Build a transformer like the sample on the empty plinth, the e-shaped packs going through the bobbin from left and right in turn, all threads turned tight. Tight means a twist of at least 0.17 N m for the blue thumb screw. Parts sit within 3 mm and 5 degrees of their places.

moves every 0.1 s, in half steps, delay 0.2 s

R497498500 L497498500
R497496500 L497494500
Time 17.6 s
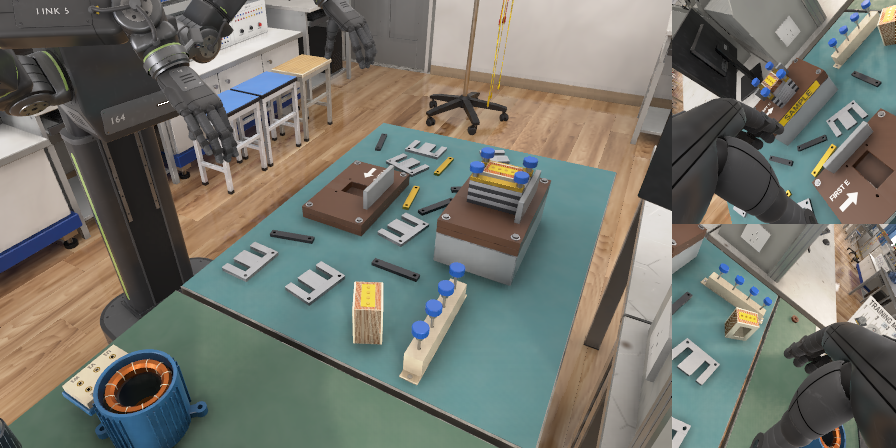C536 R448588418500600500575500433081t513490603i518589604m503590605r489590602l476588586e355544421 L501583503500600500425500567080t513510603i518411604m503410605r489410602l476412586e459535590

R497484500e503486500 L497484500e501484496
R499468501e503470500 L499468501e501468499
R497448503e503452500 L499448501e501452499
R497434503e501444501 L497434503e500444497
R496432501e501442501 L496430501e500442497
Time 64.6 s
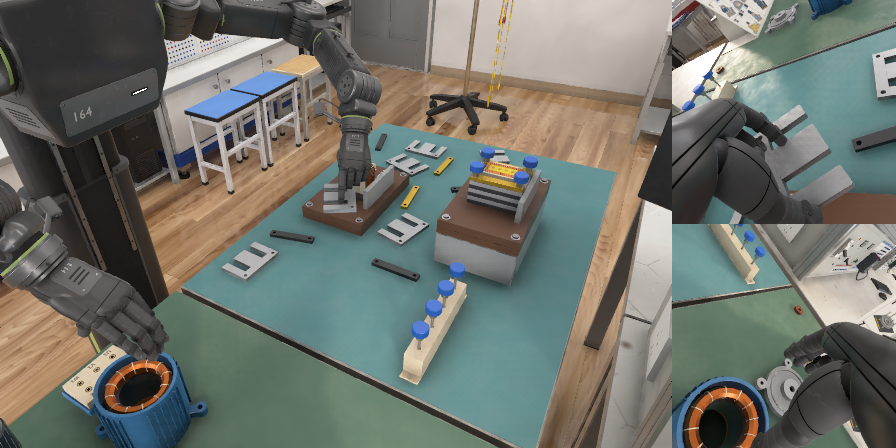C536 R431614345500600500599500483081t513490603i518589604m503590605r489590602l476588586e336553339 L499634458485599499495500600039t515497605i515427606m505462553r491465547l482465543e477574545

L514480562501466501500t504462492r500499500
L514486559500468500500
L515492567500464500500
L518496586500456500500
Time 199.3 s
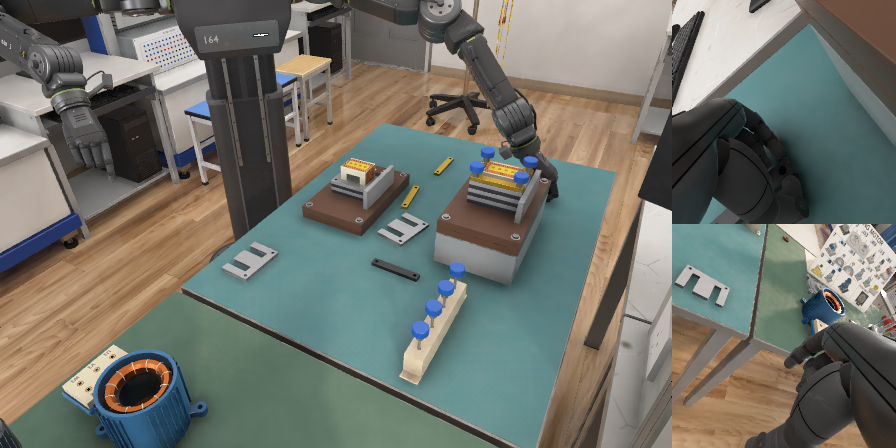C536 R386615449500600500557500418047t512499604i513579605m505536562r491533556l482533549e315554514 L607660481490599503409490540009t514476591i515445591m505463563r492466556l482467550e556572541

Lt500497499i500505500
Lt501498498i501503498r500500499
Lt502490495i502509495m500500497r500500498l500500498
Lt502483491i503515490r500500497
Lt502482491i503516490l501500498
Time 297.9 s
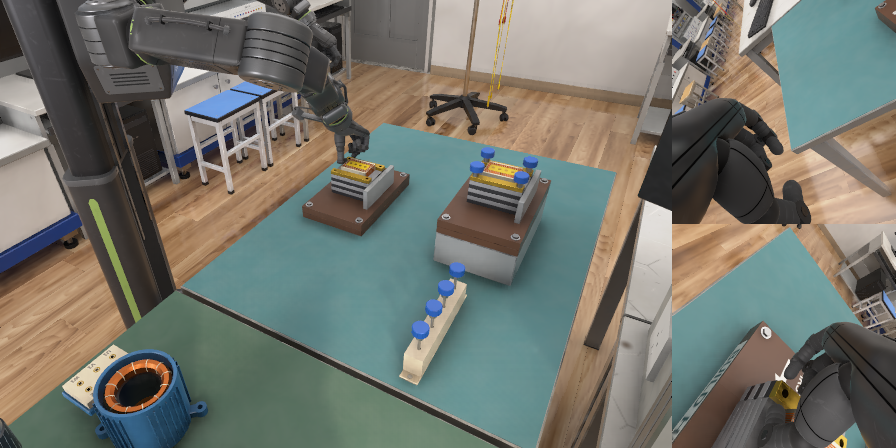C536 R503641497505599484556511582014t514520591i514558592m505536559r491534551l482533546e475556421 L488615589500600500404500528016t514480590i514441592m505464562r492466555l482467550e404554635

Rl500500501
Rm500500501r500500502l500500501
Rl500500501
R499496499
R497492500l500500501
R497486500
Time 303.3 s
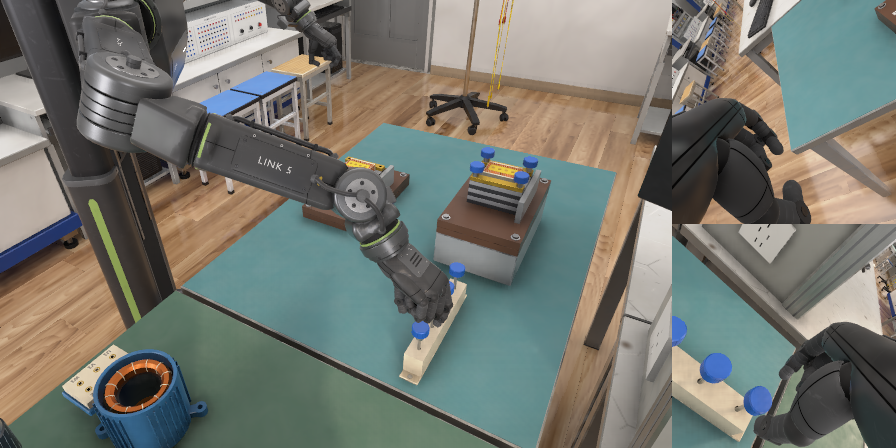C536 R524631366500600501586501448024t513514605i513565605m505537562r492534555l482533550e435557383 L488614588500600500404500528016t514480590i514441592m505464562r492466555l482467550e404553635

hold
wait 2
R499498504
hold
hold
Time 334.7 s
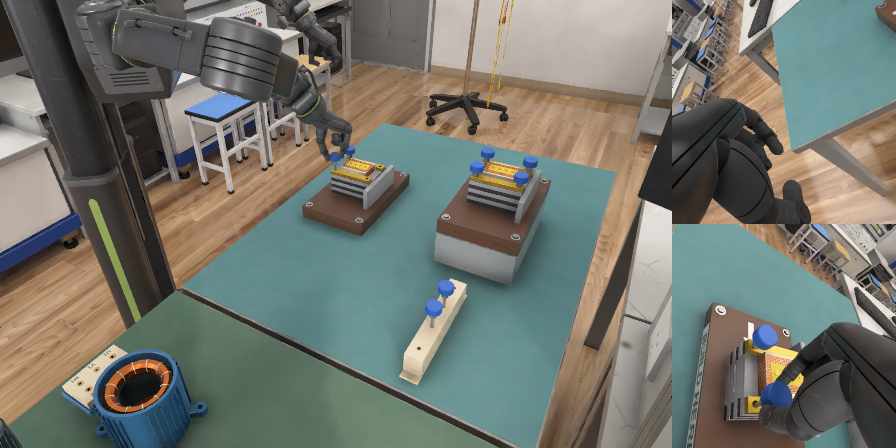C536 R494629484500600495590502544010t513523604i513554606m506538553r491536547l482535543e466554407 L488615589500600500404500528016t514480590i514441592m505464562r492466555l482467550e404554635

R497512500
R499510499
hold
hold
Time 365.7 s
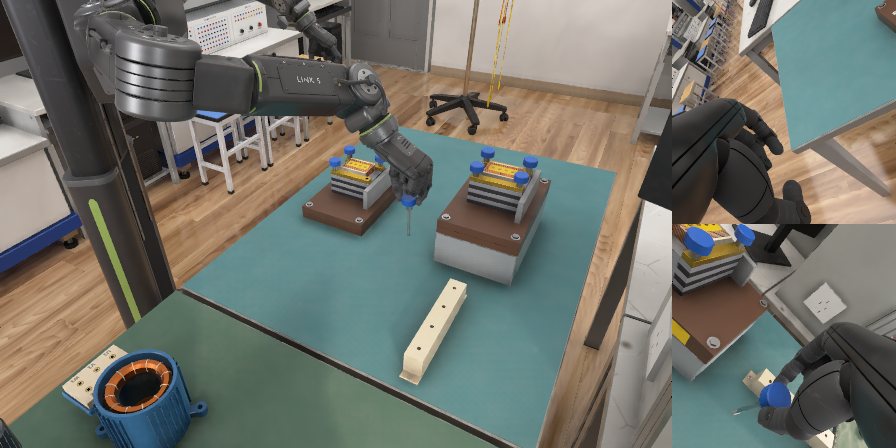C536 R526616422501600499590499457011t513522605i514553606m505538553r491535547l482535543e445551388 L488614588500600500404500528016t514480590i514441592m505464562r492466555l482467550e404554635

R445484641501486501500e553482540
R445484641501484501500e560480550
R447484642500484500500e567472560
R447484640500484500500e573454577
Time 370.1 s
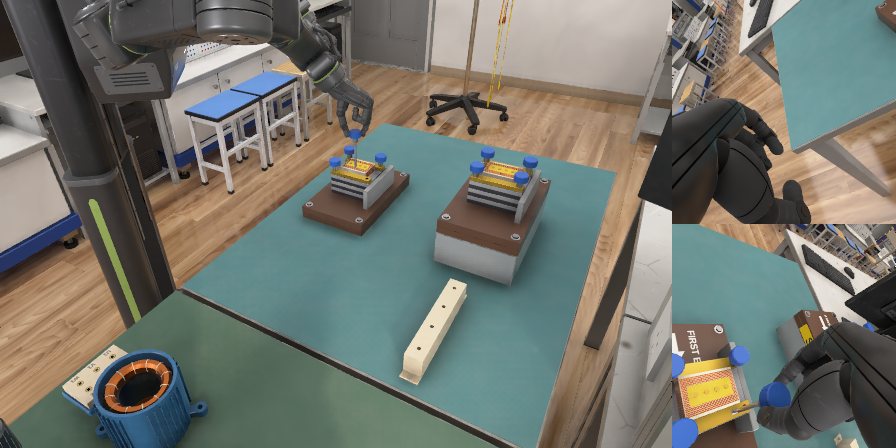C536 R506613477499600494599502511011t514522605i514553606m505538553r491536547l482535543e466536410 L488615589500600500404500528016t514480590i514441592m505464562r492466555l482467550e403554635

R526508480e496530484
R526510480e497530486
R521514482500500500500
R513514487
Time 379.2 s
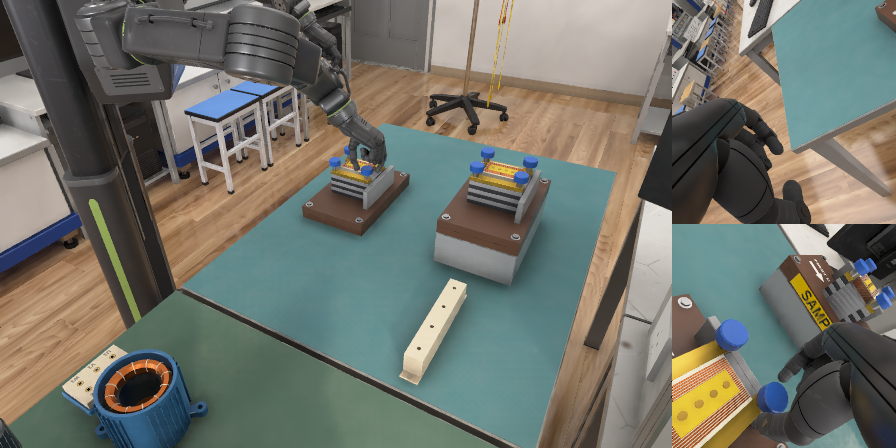C536 R512631473496600495598503481020t513517604i513562606m505536562r492534554l481534548e471552414 L488615589500600500404500528016t514480590i514441592m505464562r492466555l482467550e403555635

R494502497504420499500
R496502496507420499500e459516450
R497500497507420499500l500499501
R497502497507418501500e471510467
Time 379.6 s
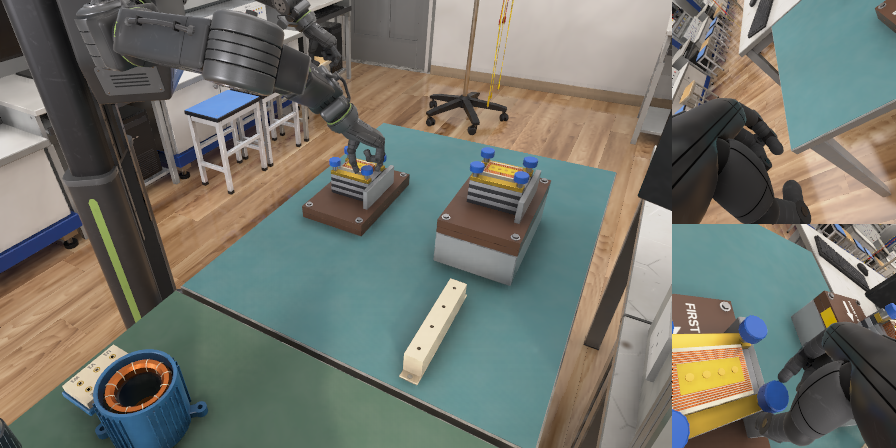C536 R511631473499600495598502520020t513517604i513562606m505536562r492534555l482534549e466552406 L488615589500600500404500528016t514480590i514441592m505464562r492466555l482467550e403555635

R497500497506420500500e479508479
R499500499506428500500e486510486
R500498497506438500500e492508491
R500498500506454500500
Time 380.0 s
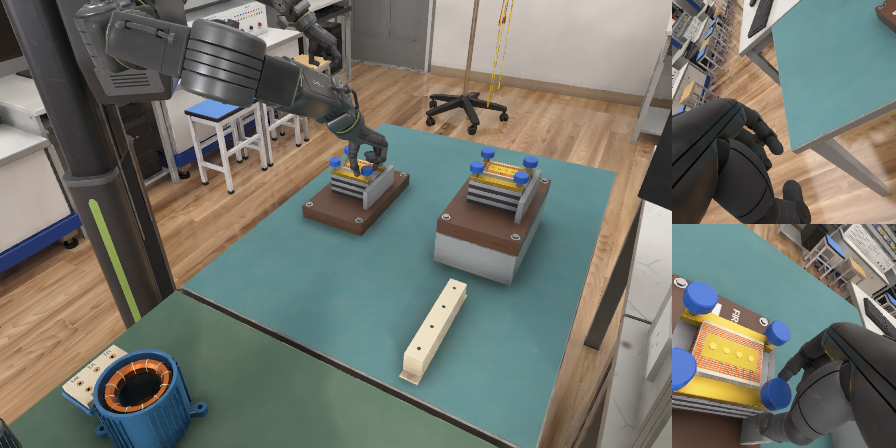C536 R511632473499600498580502560020t513517604i513562606m505536562r492534555l482533550e461553401 L488615589500600500404500528016t514480590i514441592m505464562r492466555l482467550e403555635

R500498500504468499500e500506500
R499498499503482500500
R499500499
hold
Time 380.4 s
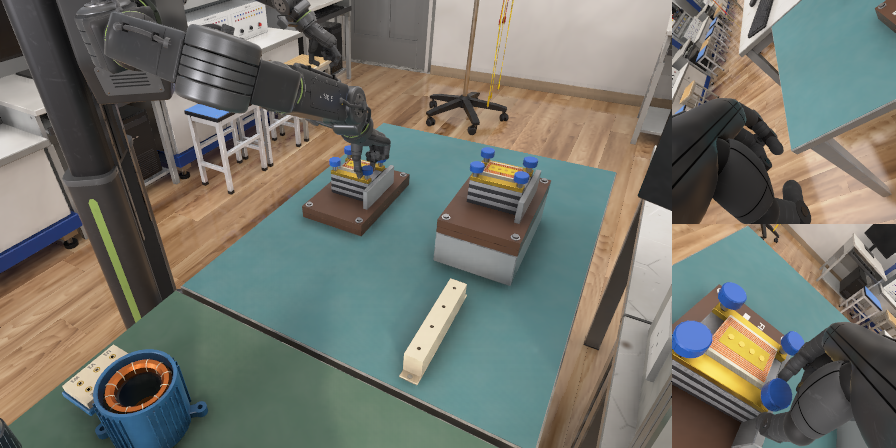C536 R511632473500600500559500581020t513517604i513562606m505536562r492534555l482533550e459554399 L488614588500600500404500528016t514480590i514441592m505464562r492466555l482467550e403555635

hold
hold
Ri500498500
Rt500505500i500494500
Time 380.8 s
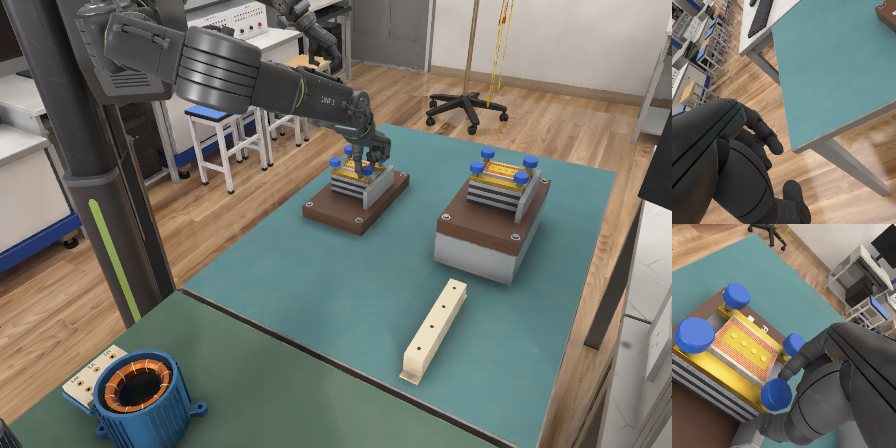C536 R511632473499600501556500583020t513517604i513562606m505536562r492534555l482533550e459554399 L488615589500600500404500528016t514480590i514441592m505464562r492466555l482467550e403555635

hold
Rt500505500i500494500
Rt500504500i500499500
Rt499504500
Rt499504500
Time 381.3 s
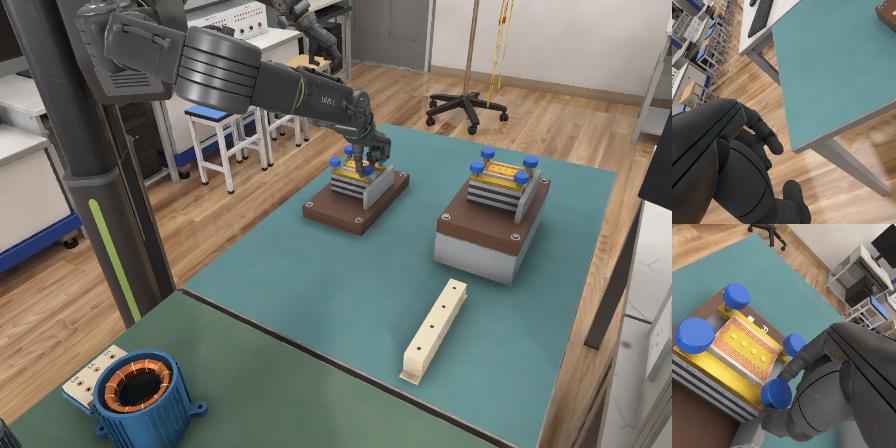C536 R511632473499600501556500583013t513521604i512558606m505536562r492534555l482533550e459554399 L488615589500600500404500528016t514480590i514441592m505464562r492466555l482467550e403555635

Rt500504499i501491498
Rt501510497i502484496m500500498r500500498l501500498
Rt502516495i503478493m500500497
Rt502516495r500500498
Rt502517494m500500497r500500498l501500498
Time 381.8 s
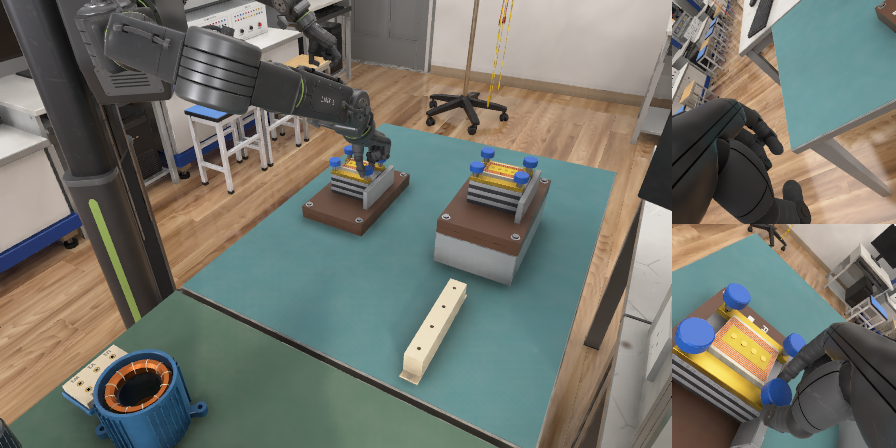C536 R511632473499600501556500583010t513524604i513557606m505537562r492534555l482533550e460554399 L488615589500600500404500528016t514480590i514441592m505464562r492466555l482467550e403555635

Rr500500498
Rm500500497r500500498l500500498
hold
Rm500500497r500500498l500500498
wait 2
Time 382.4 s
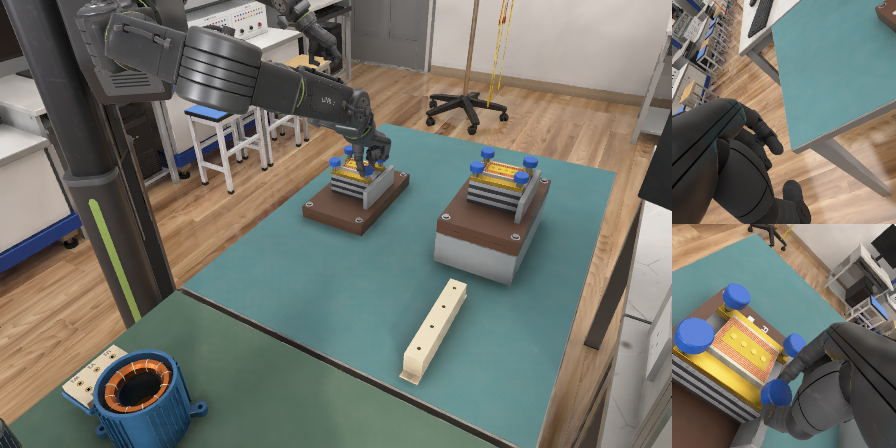C536 R511632473499600501556500583009t513524604i512556606m506537556r492534551l482533546e460554400 L488615589500600500404500528016t514480590i514441592m505464562r492466555l482467550e403555635

Rm500501498r500501498l500501499
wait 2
Rt501516495i502484495m500500501r500500501l500500501
Rt500500499i500500499m500499502r500499502
Rt500495500i501505500m500499503r500499503l500499502
Rt496496500i504504500
Rt490499500i509500500m500500502r500500502l501499502
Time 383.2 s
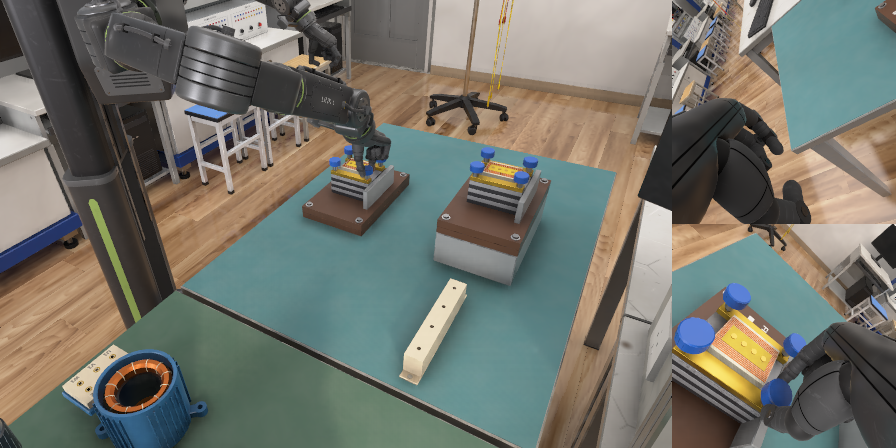C536 R511632473499600501556500583011t513523604i512558605m506537554r492534550l482533545e459554399 L488615589500600500404500528016t514480590i514441592m505464562r492466555l482467550e403555635

Rt486504500i512496500m500500502
Rt488506500i511494500r500500501
Rt496509500i504492499r500500501l500500501
Rt507514499i497487497m500500501r500500501
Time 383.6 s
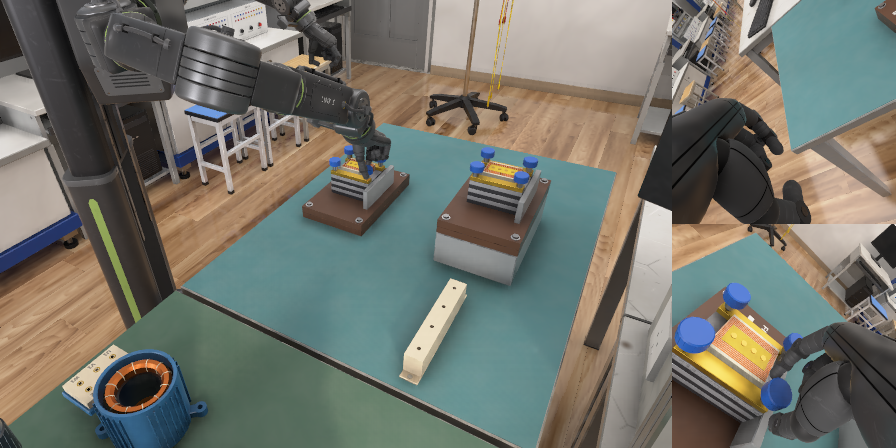C536 R511632473499600501556500583012t501522604i523558606m506537557r492534552l482532547e459554399 L488615588500600500404500528016t514480590i514441592m505464562r492466555l482467550e403555635

Rt514518497i492482495r500500501
Rt516511498i493486495l500500501
Rt515511498i493486495r500500501
Rt515511497i493486494m500500501
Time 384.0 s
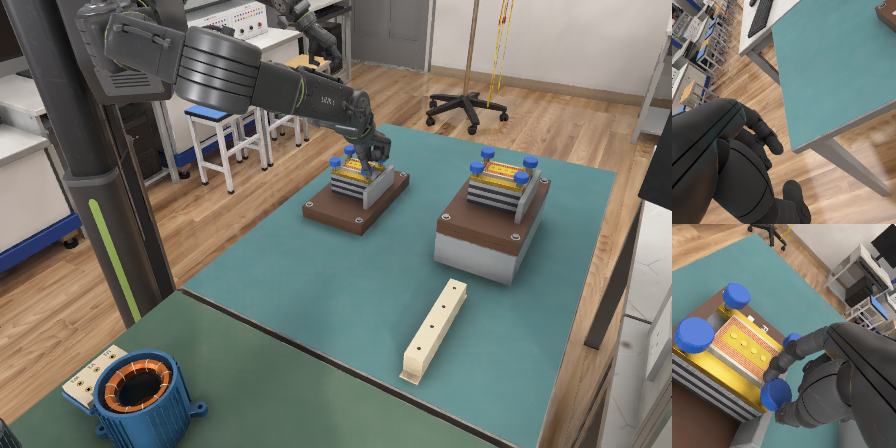C536 R511632473499600501556500583001t501530604i525551605m506537558r492534553l482532548e459554399 L488615588500600500404500528016t514480590i514441592m505464562r492466555l482467550e403555635

Rt514513496i493485494
Rt514515494i493484493
hold
Rt513518493
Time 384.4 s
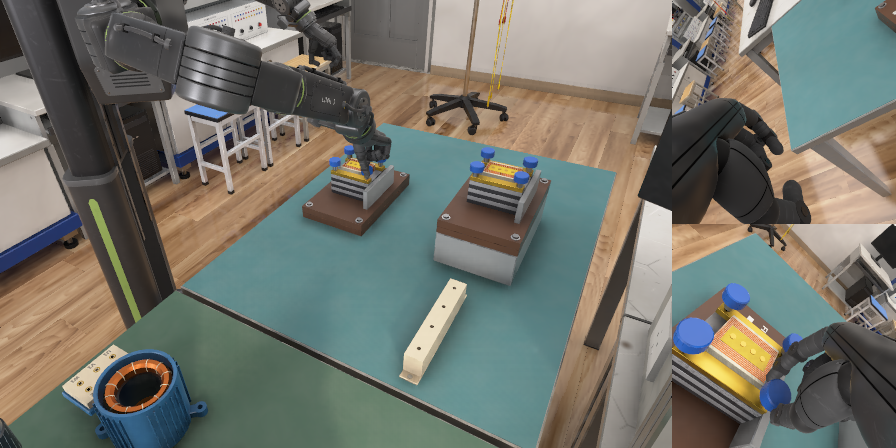C536 R511632473499600501556500583005t504527605i521553606m506537559r492534554l482532549e460554399 L488615589500600500404500528016t514480590i514441592m505464562r492466555l482467550e403555635

Ri498482493
Rt510520492i498481493
Rt503500500i496500500
Rt501497500i498503500
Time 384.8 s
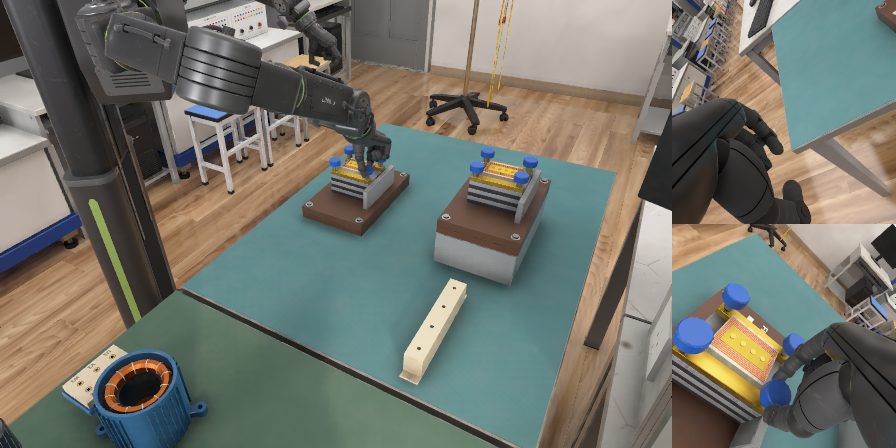C536 R511632473499600501556500583009t511525605i516556606m506537559r492534554l482532549e459554399 L488615589500600500404500528016t514480590i514441592m505464562r492466555l482467550e403555635

Rt500495500i500504500
Rt498497499i503503499
Rt492499499i507500499
Rt488503500i512497500
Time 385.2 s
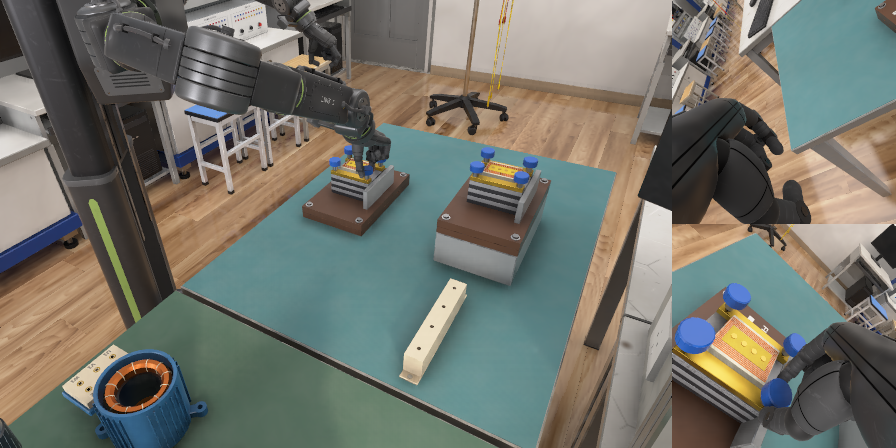C536 R511632473499600501556500583014t513521605i512560606m506537559r492534554l482532549e459554399 L488614589500600500404500528016t514480590i514441592m505464562r492466555l482467550e403555635

Rt487506500i512494500
Rt493508500i507493500
Rt502512499i499489498
Rt511516498i493484496
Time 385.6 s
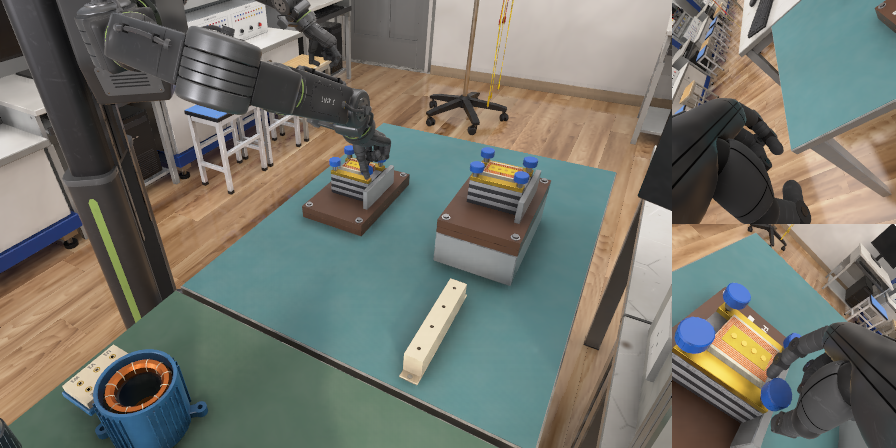C536 R511632473499600501556500583010t499524604i526556606m506537559r492534554l482532549e459554399 L488615589500600500404500528016t514480590i514441592m505464562r492466555l482467550e403555635

Rt513517497i491482494
Rt515511498i493486495
Rt515512497
Rt515513496i494486494
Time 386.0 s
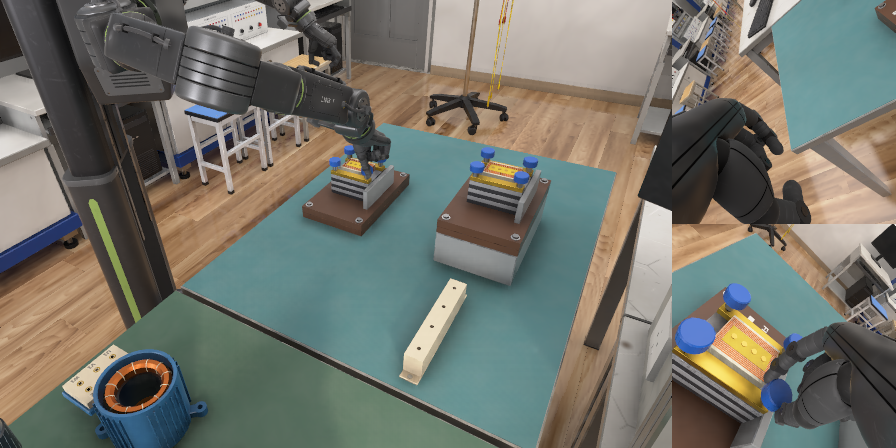C536 R511632473499600501556500583002t501529604i523551606m506537559r492534554l482532549e459554399 L488614589500600500404500528016t514480590i514441592m505464562r492466555l482467550e403555635

Rt514515495i494485493
Rt514516494i494484493
Rt512518493
hold
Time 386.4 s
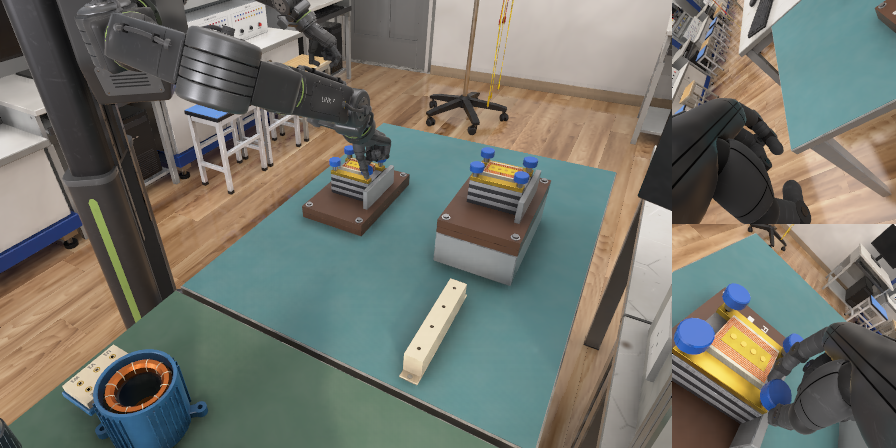C536 R511632473499600501556500583007t506526605i521554606m506537559r492534554l482532549e459554399 L488615589500600500404500528016t514480590i514441592m505464562r492466555l482467550e403555635

Rt510520492i497481493
hold
Rt503498500i496502500
Rt500495500i498504500
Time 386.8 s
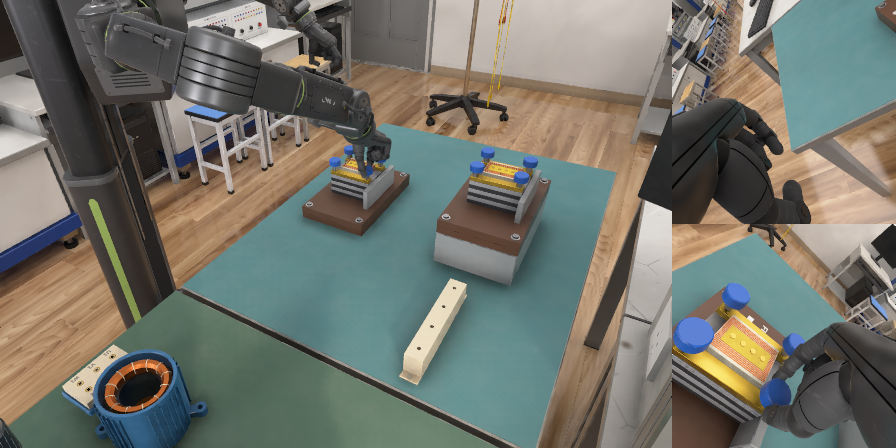C536 R511632473499600501556500583009t511525605i515556606m506537559r492534554l482532549e459554399 L488615589500600500404500528016t514480590i514441592m505464562r492466555l482467550e403555635

Ri500504500
Rt494498500i505502500
Rt489501500i510498500
Rt486505500i513495500
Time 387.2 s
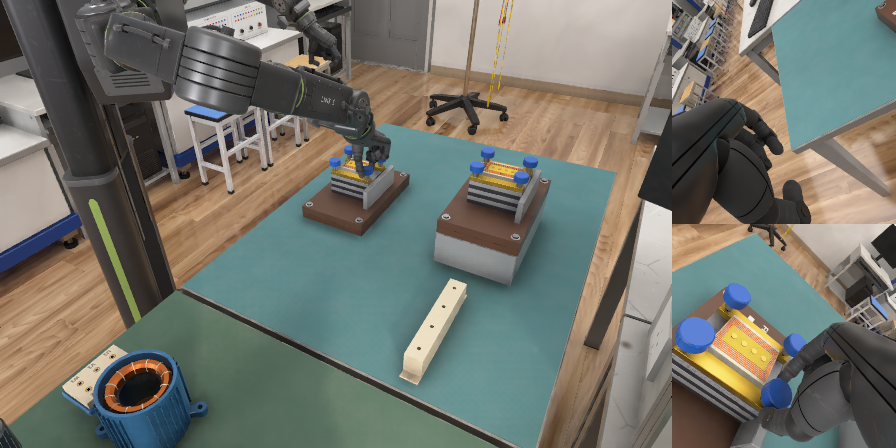C536 R511632473499600501556500583015t513520605i513560606m506537559r492534554l482532549e459554399 L488614589500600500404500528016t514480590i514441592m505464562r492466555l482467550e403555635

Rt490507499i510493499
Rt499510499i503491498
Rt508515498i495486496
Rt513517497i491483495
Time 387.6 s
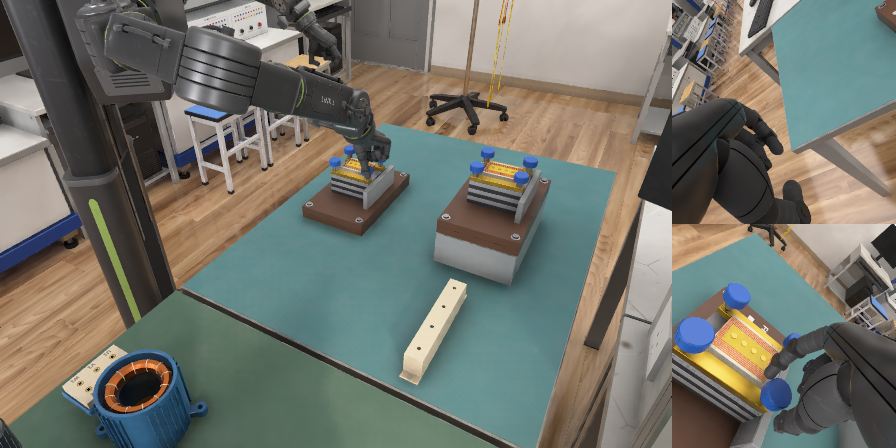C536 R511632473499600501556500583007t498525604i527554606m506537559r492534554l482532549e459554399 L488615589500600500404500528016t514480590i514441592m505464562r492466555l482467550e403555635

Rt515511498i492486495
Rt515511498
Rt515513497
Rt514515496i495485494
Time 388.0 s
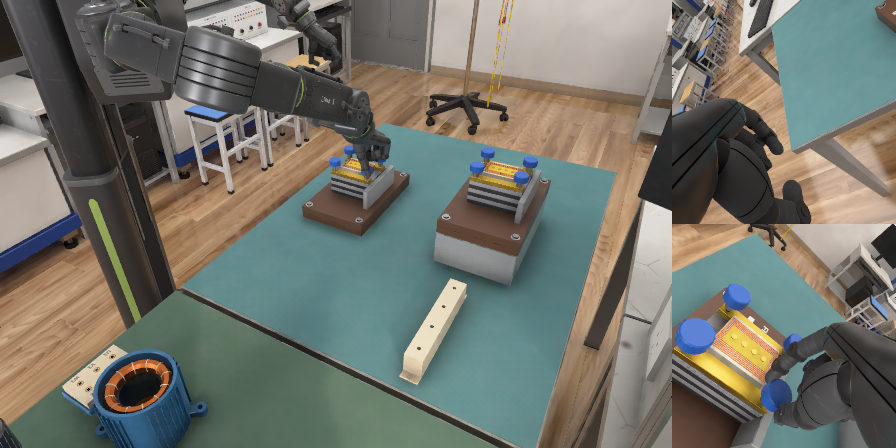C536 R511632473499600501556500583003t502528605i523552606m506537559r492534554l482532549e459554399 L488614589500600500404500528016t514480590i514441592m505464562r492466555l482467550e403555635

Rt513516494i494484493
Rt513517493
Rt512518493
Rt510519492
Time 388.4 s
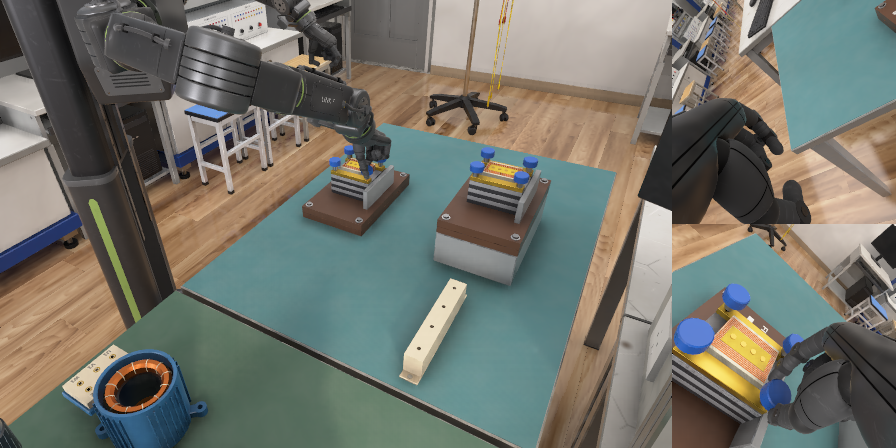C536 R511632473499600501556500583007t507526605i518555606m506537559r492534554l482532549e459554399 L488615589500600500404500528016t514480590i514441592m505464562r492466555l482467550e403555635

Ri500481493
Rt502500500i497500500
Rt501496500i497503500
Rt500495500i498504500
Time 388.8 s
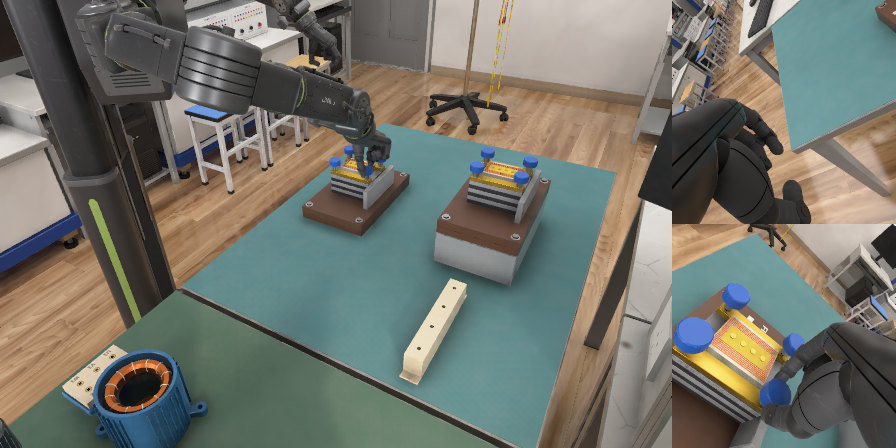C536 R511632473499600501556500583009t512524604i514556606m506537559r492534554l482532549e459554399 L488615589500600500404500528016t514480590i514441592m505464562r492466555l482467550e403555635

Rt497497499i503502499
Rt491500500i508500500
Rt487504500i512496500
Rt488507500i512494500
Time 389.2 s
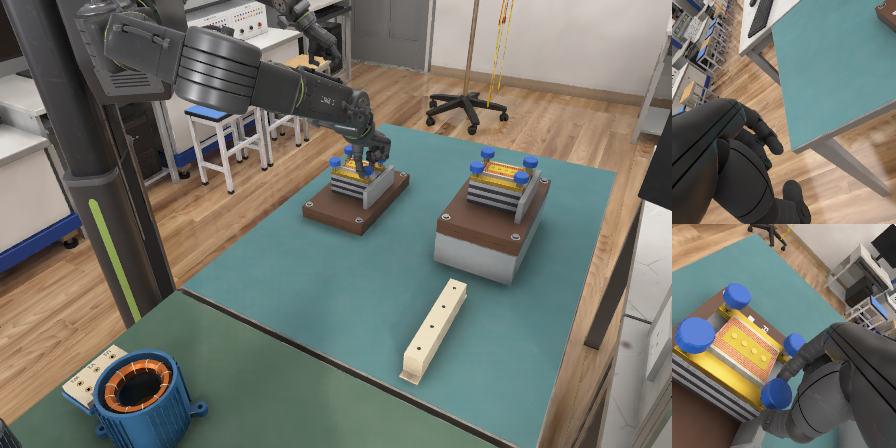C536 R511632473499600501556500583015t511520604i514560606m506537559r492534554l482532549e459554399 L488614589500600500404500528016t514480590i514441592m505464562r492466555l482467550e403555635

Rt495508499i506492499
Rt505512499i498488498
Rt512517497i492483495
Rt513517497i491483494
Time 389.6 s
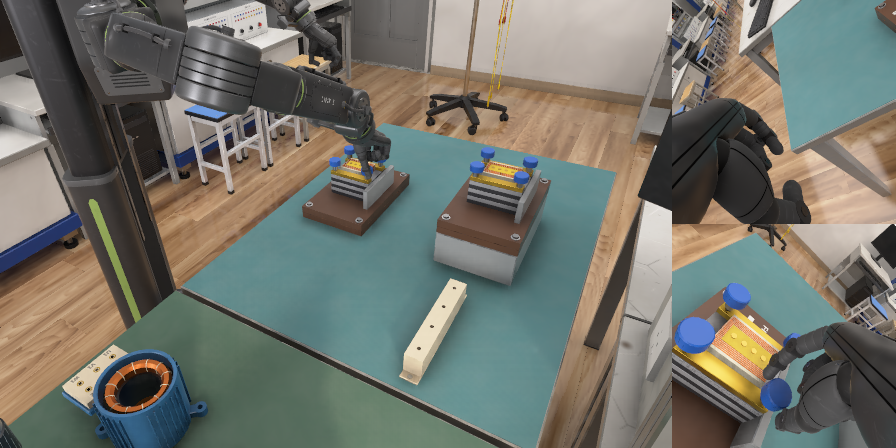C536 R511632473499600501556500583005t499527604i527553605m506537559r492534554l482532549e459554399 L488615588500600500404500528016t514480590i514441592m505464562r492466555l482467550e403555635

Rt515512498i493486495
Rt515512497
Rt515513496i494485494
Rt514515495i493484493
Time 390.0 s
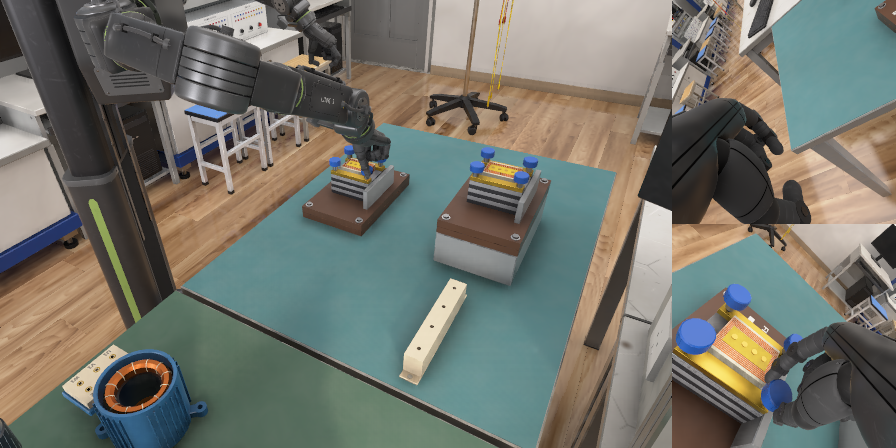C536 R511632473499600501556500583003t503528605i524552606m506537559r492534554l482532549e459554399 L487614589500600500404500528016t514480590i514441592m505464562r492466555l482467550e403555635

Rt513516494
Rt512518493
Rt511519492i497482492
Rt510520492
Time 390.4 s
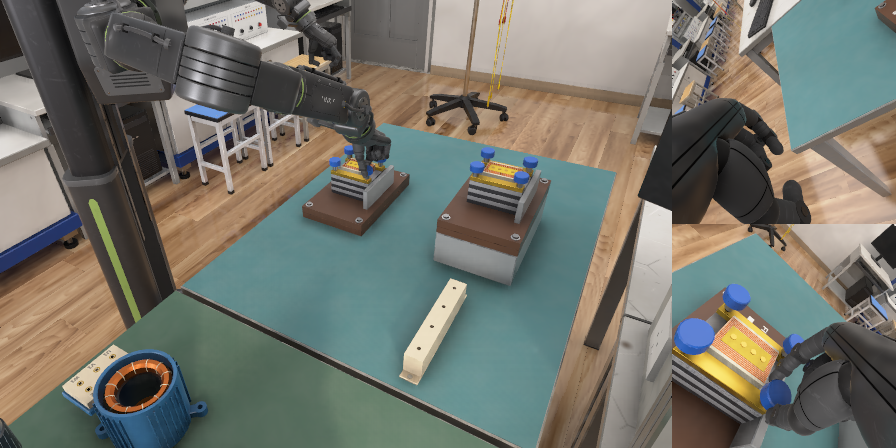C536 R511632473499600501556500583008t508525605i519554606m506537559r492534554l482532549e459554399 L488615589500600500404500528016t514480590i514441592m505464562r492466555l482467550e403555635

Ri498481493
Rt501498500i495502500
Rt500495500i496505500
Rt498495500i499504500
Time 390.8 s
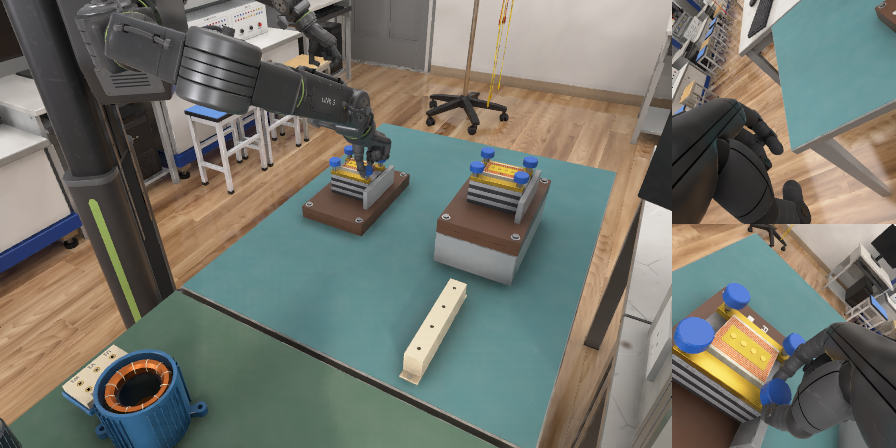C536 R511632473499600501556500583009t513524604i516556606m506537559r492534554l482532549e459554399 L488615589500600500404500528016t514480590i514441592m505464562r492466555l482467550e403555635

Rt494498500i506501500
Rt489502500i511497500
Rt487506500i512494500
Rt491508499i508493499
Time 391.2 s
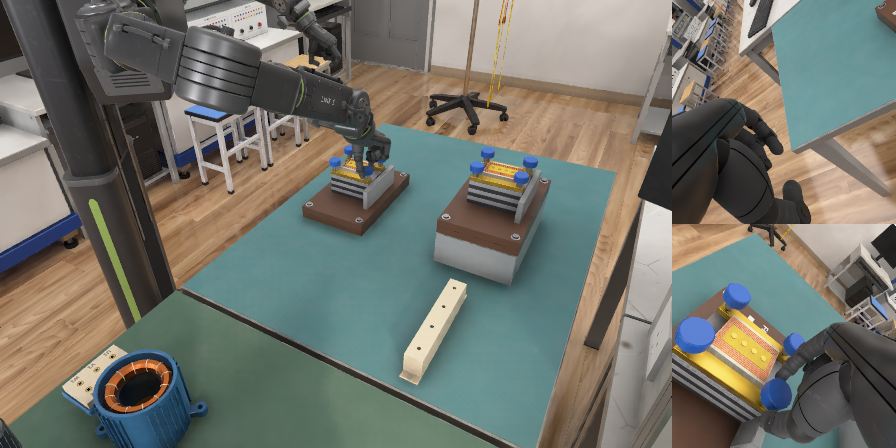C536 R511632473499600501556500583015t509520605i517560606m506537559r492534554l482532549e459554399 L488614588500600500404500528016t514480590i514441592m505464562r492466555l482467550e403555635

Rt500511499i500490498
Rt510515498i494485496
Rt514517497i492482494
Rt515511498i493486495
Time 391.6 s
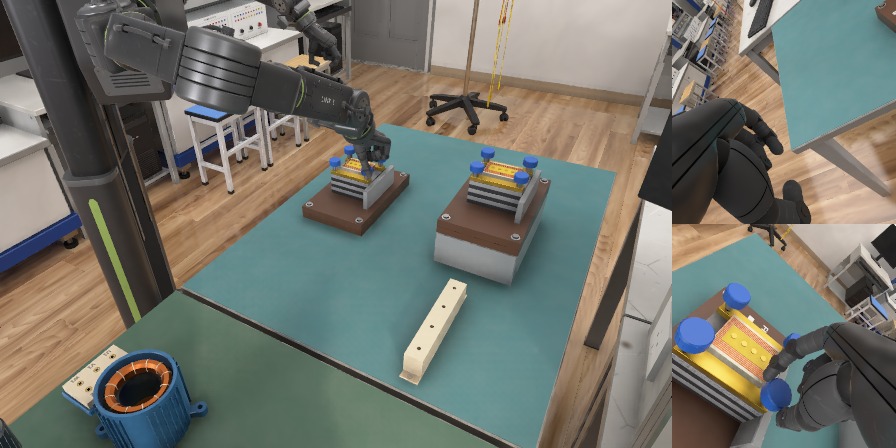C536 R511632473499600501556500583002t500529604i526551605m506537559r492534554l482532549e459554399 L488615589500600500404500528016t514480590i514441592m505464562r492466555l482467550e403555635

hold
Rt514511497i492486494
Rt513513495
Rt513515494i494484493
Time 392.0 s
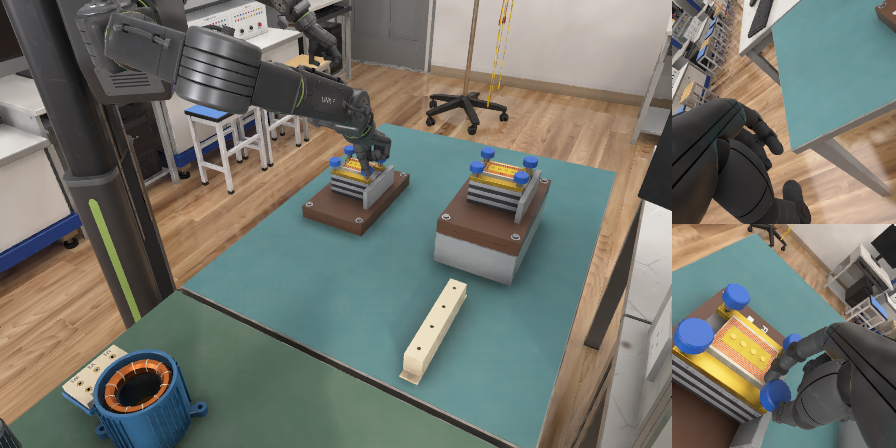C536 R511632473499600501556500583002t504529605i523552606m506537559r492534554l482532549e459554399 L488615589500600500404500528016t514480590i514441592m505464562r492466555l482467550e403555635

Rt512517493
Rt511518493
hold
Rt508520492i499481493
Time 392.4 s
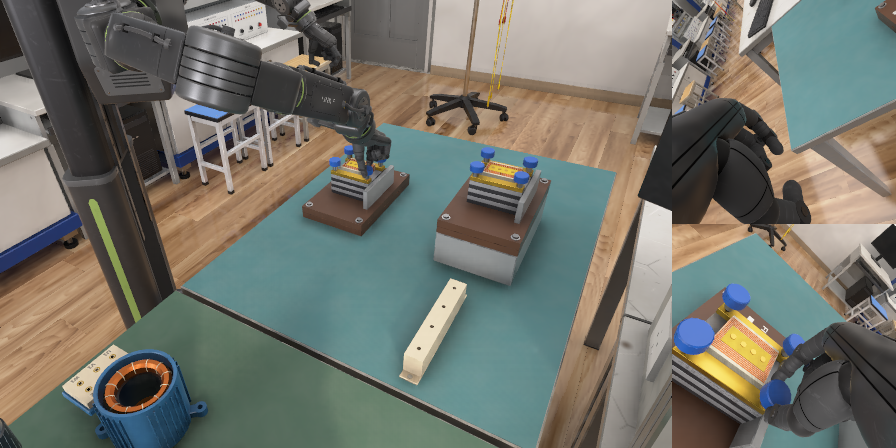C536 R511632473499600501556500583008t510525605i517555606m506537559r492534554l482532549e460554400 L488615589500600500404500528016t514480590i514441592m505464562r492466555l482467550e403555635

Rt501499499i496501499
Rt501496500i498504500
Rt499495500i500504500
Rt496497500i504502500
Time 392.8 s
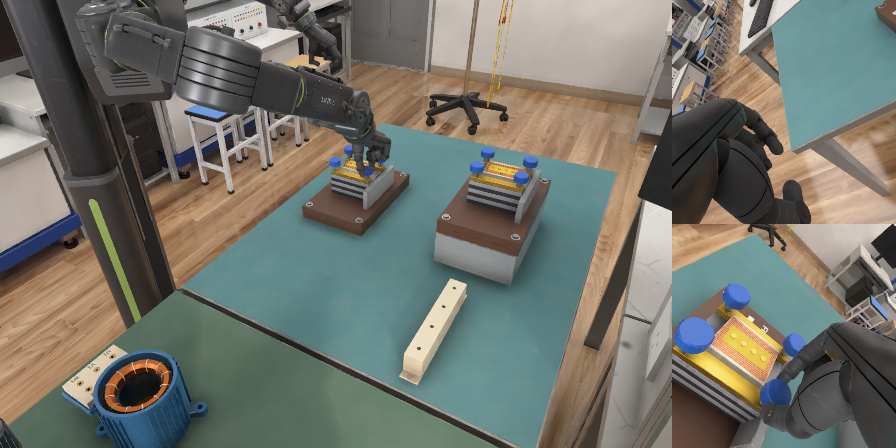C536 R511632473499600501556500583011t513524604i512557606m506537559r492534554l482532549e459554399 L488615589500600500404500528016t514480590i514441592m505464562r492466555l482467550e403555635

Rt490500500i509499500
Rt487504500i513495500
Rt488507500i511494500
Rt496509500i504492499
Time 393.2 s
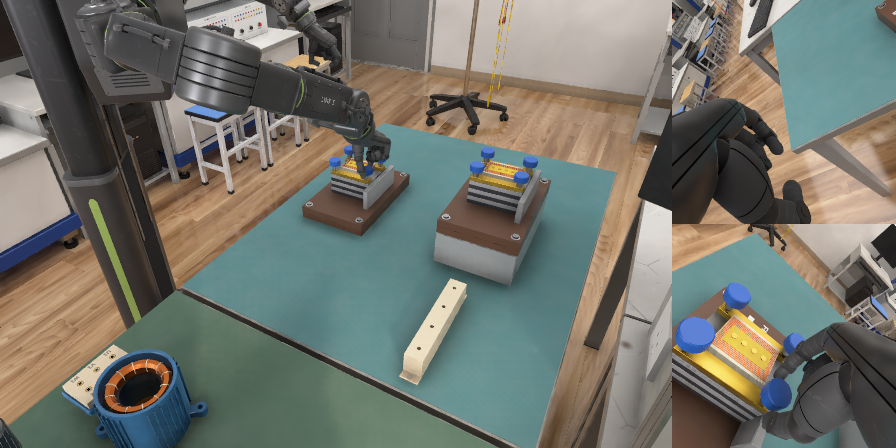C536 R511632473499600501556500583015t506521604i519559606m506537559r492534554l482532549e459554399 L488614588500600500404500528016t514480590i514441592m505464562r492466555l482467550e403555635

Rt507514499i496487497
Rt513518497i491482494
Rt516512498i492486495
hold
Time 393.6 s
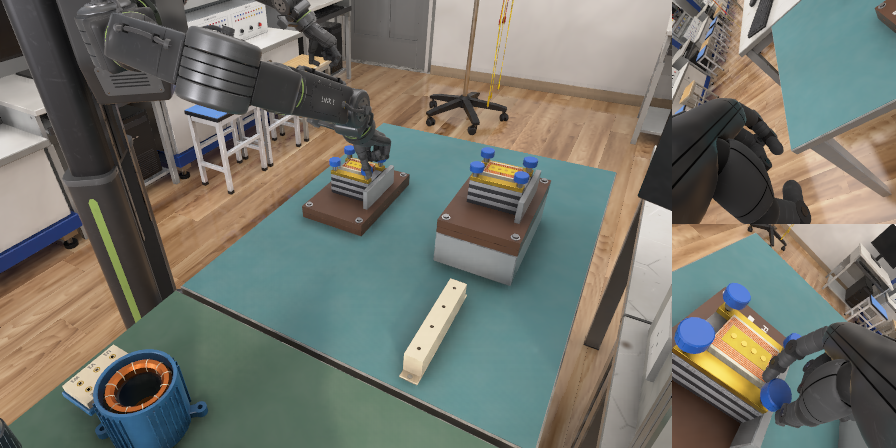C536 R511632473499600501556500583001t500530605i525551605m506537559r492534554l482532549e459554399 L488615589500600500404500528016t514480590i514441592m505464562r492466555l482467550e403555635

Rt515512497
Rt514514495i495485494
Rt514516494i495484493
Rt513517493i495483493
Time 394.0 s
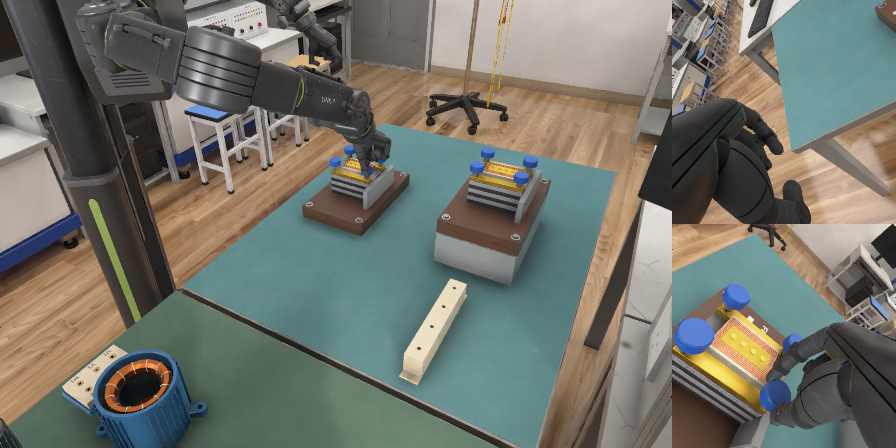C536 R511632473499600501556500583005t504527605i522553606m506537559r492534554l482532549e459554399 L488615589500600500404500528016t514480590i514441592m505464562r492466555l482467550e403555635

Rt512518493i495482493
hold
Rt510520492
Rt502500499i497500499
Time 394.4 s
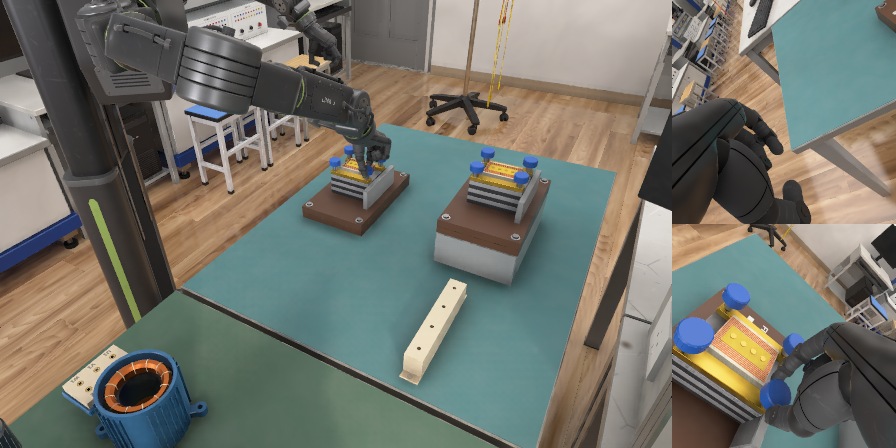C536 R511632473499600501556500583009t509525605i516555606m506537559r492534554l482532549e460554399 L488615589500600500404500528016t514480590i514441592m505464562r492466555l482467550e403555635

Rt501497499i498503499
Rt500496500i499504500
Rt498497500i502503500
Rt493499500i507500500
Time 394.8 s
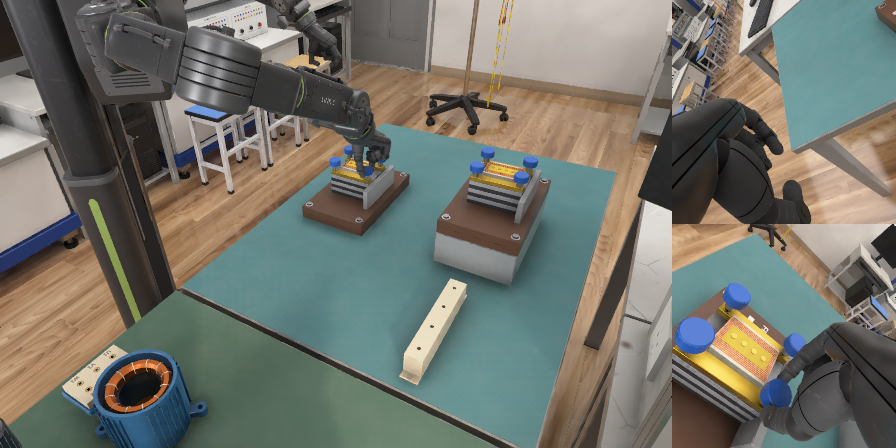C536 R511632473499600501556500583013t512522604i512559605m506537559r492534554l482532549e459554399 L488614589500600500404500528016t514480590i514441592m505464562r492466555l482467550e403555635

Rt488503500i512497500
Rt487506500i512494500
Rt492508500i507493500
Rt502512499i499489498
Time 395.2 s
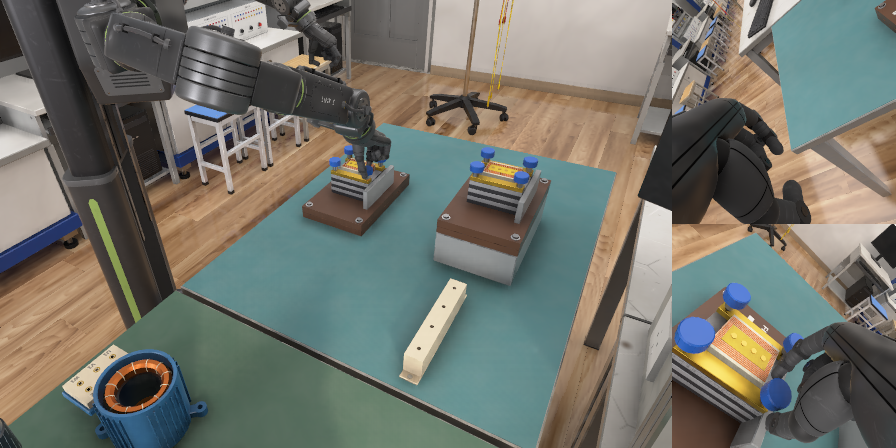C536 R511632473499600501556500583013t503522604i522558606m506537559r492534554l482532549e459554399 L488615588500600500404500528016t514480590i514441592m505464562r492466555l482467550e403555635

Rt511516498i493484496
Rt514517496i491482493
Rt516511498i493486495
hold
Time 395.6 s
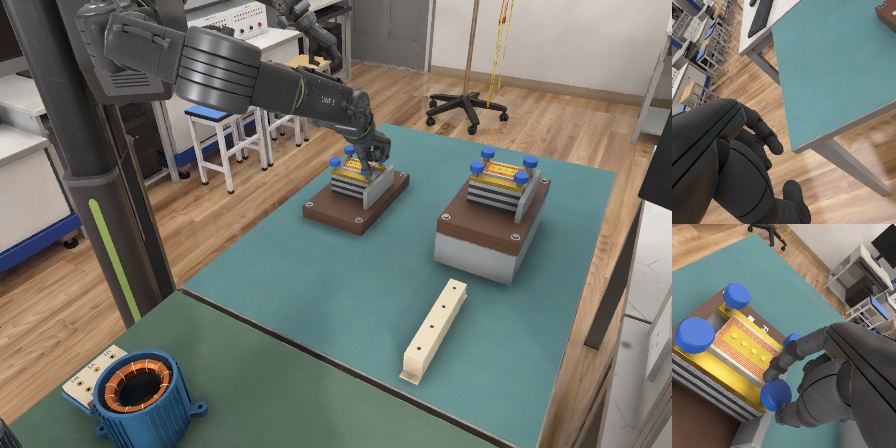C536 R511632473499600501556500583001t500530604i525551606m506537559r492534554l482532549e459554399 L488615589500600500404500528016t514480590i514441592m505464562r492466555l482467550e403555635

Rt515513496
Rt514515495i494485493
Rt514516494i494484493
Rt513517493
